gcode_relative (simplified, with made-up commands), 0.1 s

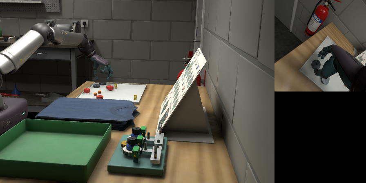R 340 683 48, 0 0 -100, 98 19 0, 44, tips 15 17 124, 24 76 125, 6 76 125, -10 40 66, -21 39 59. Base. Camera 733 -1094 412, -11 97 -24, 99 11 2

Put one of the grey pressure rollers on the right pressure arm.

G91 G1 X0.0 Y0.0 Z0.0 A0.0 B0.0 C0.0 S44.3
